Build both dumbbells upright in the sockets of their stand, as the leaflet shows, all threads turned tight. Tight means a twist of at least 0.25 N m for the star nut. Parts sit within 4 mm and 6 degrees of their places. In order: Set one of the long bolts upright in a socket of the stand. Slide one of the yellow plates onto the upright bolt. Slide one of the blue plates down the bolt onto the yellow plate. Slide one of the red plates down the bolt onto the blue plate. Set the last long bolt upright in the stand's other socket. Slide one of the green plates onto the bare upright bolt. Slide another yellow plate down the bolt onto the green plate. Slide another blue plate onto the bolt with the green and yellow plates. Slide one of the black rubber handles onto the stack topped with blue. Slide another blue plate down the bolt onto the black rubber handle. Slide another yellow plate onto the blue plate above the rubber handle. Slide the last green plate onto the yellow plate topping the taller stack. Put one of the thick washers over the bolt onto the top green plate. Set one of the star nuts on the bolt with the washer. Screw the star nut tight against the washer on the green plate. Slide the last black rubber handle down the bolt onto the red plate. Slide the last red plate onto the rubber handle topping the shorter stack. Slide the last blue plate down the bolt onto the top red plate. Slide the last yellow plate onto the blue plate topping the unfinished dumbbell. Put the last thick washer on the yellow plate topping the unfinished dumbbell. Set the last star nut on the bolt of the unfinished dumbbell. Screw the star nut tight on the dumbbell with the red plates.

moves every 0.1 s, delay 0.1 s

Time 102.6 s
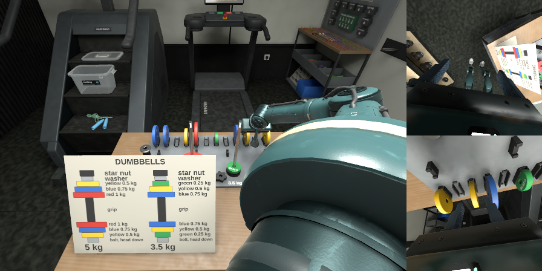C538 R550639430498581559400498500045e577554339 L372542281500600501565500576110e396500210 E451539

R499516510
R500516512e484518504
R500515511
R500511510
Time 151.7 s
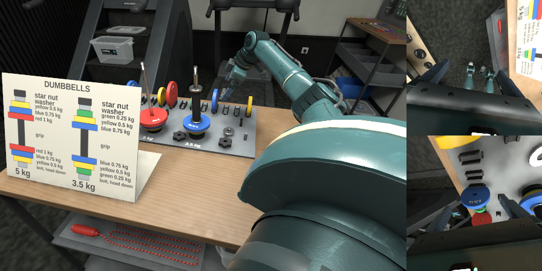C538 R520588435463587533478526406110e562557347 L372542281500600501565500576110e396500210 E451539

hold
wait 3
R500501499
hold
hold
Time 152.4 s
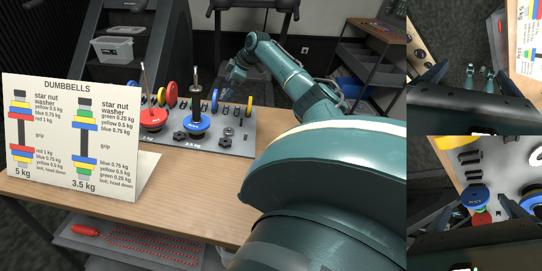C538 R520588435462587533477526406110e562557347 L372543281500600501565500576110e396500210 E451539

hold
R497507504
R493516507
R490524509
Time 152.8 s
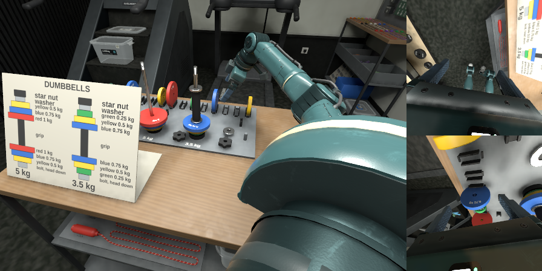C538 R520590436462587533477525406110e562557347 L372542281500600501565500576110e395500210 E451539

R489526510
R489526510
R489525510
R491522508
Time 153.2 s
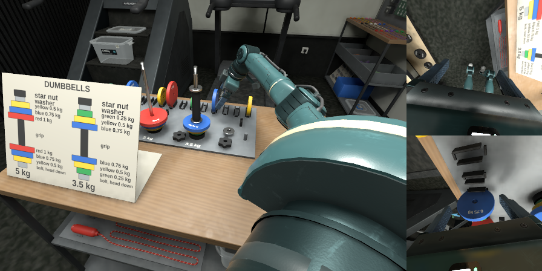C538 R515601440462587532477525406110e554560349 L372543281500600501565500576110e396500210 E451539

R492518507
R496510504
hold
hold
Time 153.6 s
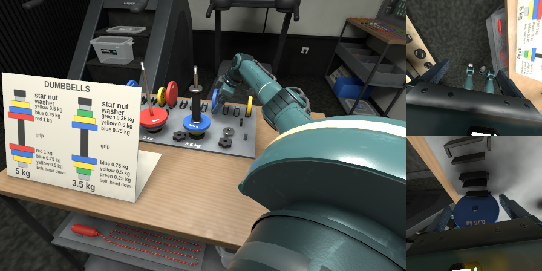C538 R512607442462587532477525406110e547561350 L372543281500600501565500576110e396500210 E451539

R500500500
R499500500500500500460
R499500500500500500460
R500500500500500500460
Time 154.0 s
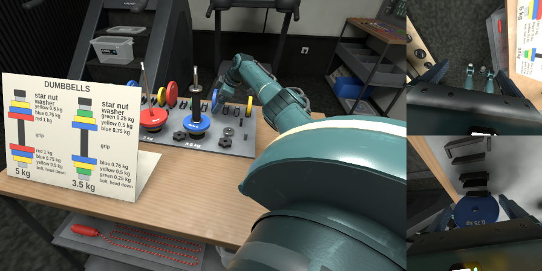C538 R512607442462587532477525406103e547561350 L372543281500600501565500576110e396500210 E451539

R500500500500500500460
R500500501500500500490
R500500501500500500490
R500498500500500500490
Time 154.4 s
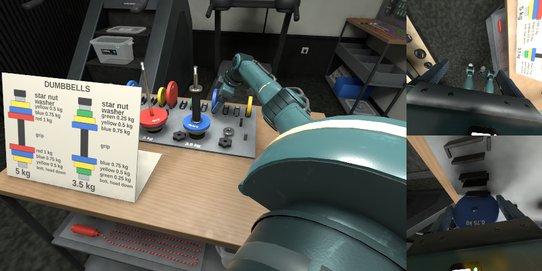C538 R512607442462587532477525406097e546561350 L372543281500600501565500576110e396500210 E451539

R501491501
R501481500501499500500
R502467497505495497500
R505456492508490492500
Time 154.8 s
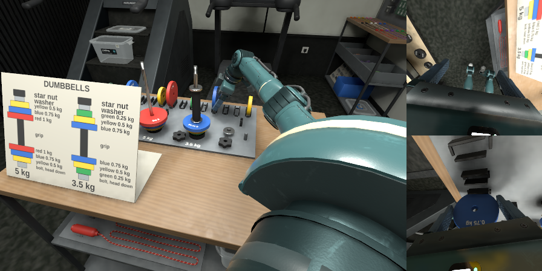C538 R512603442463587532479526406097e547560350 L372543280500600500565500576110e396500210 E451539

R507455488512484487500
R505458486514480484500
R502462484515479482500
R500461483516479482500
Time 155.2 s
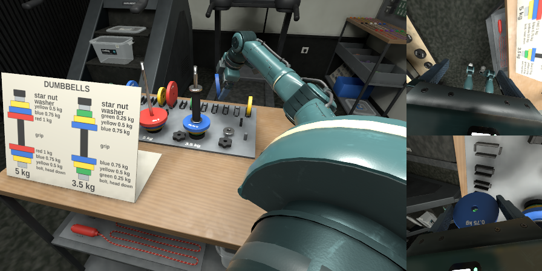C538 R515586437473587540508544410097e558557348 L372543280500600500565500576110e395500210 E451539

R497461482516479482500
R495460482516480482500
R492461481516480482500
R490461480517480481500
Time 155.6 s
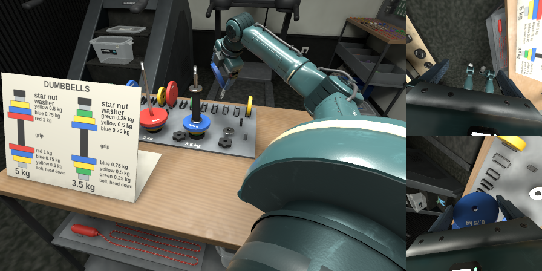C538 R513571430482582554546556431097e567552345 L372543280500600500565500576110e396500210 E451539

R487462479517481481500
R485463478517482481500
R483465477517482481500
R481467476517482480500
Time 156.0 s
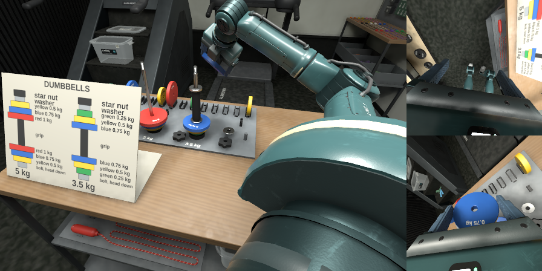C538 R508556421487571569576551461097e572548344 L372543280500600500565500576110e396500210 E451539

R479470475518483479500
R478474473518484479500
R478481472517486478500
R479487473516487478500
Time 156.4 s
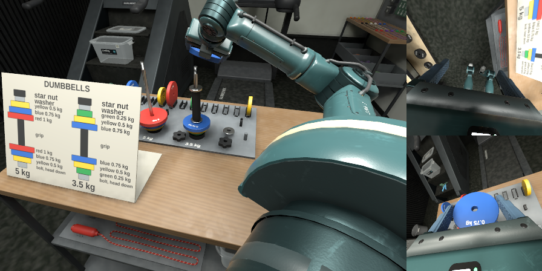C538 R500545410489555583595530493097e571547344 L372543280500600500565500576110e396500210 E451539

R482494477513489480500
R488498482510492484500
R494500490506496491500
hold
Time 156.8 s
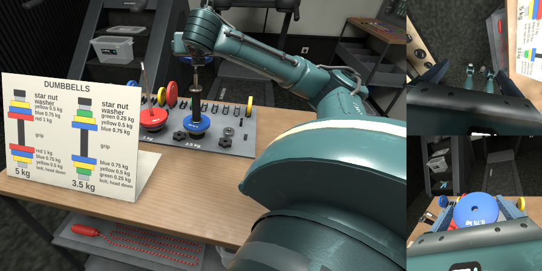C538 R493544401490542590600504509097e568549345 L372543280500600500565500576110e396500210 E451539

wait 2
R500498499
hold
R500497499
hold
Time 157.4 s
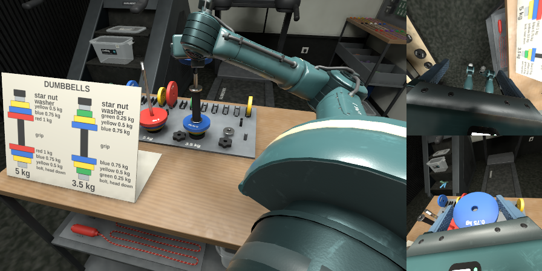C538 R493544401490542590600503509097e568549346 L372543280500600500565500576110e396500210 E451539

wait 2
R500499498
R500501498501500500500
R500503498
R500504499502499500500
